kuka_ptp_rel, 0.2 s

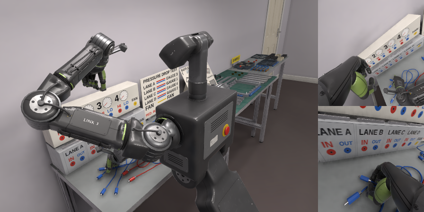R joints 54 -10 -91 78 10 -94 137, 451 168 -2, 28 37 -89, 78 -63 -1, 4, tips 17 34 105, 18 61 108, 6 43 74, -10 40 66, -22 39 60. L joints 125 45 -75 113 94 -103 69, 393 158 438, 0 0 -100, -100 0 0, 4, tips 17 -33 106, 18 -61 108, 6 -44 74, -10 -40 66, -22 -39 60. Torso joints 428. Base. Camera -362 602 738, 63 -66 -42, -74 -67 -6

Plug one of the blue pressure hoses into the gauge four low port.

R: PTP_REL {A1 -0.01, A2 -0.48, A3 0.06, A4 -0.84, A5 -0.03, A6 0.33, A7 -0.14}
R: GRIP(3.0)
R: SET_index({index_x 0.0, index_y -2.5, index_z 0.0})
L: PTP_REL {A1 -0.01, A2 0.09, A3 0.01, A4 0.01, A5 0.00, A6 0.01, A7 -0.06}
L: GRIP(4.4)
